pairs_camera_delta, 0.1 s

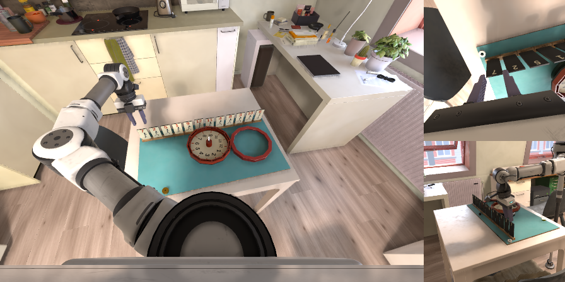R -339 -90 729, 6 72 69, 98 -18 11, 37. Base. Head 0 54. Camera 1422, 0 -59 -81

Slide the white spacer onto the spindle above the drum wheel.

position x=-28 y=+25 z=+48 rotation rx=-0.7 ry=-0.5 rz=+0.4 | base forward=+0 left=+0 turn_left=+0.0
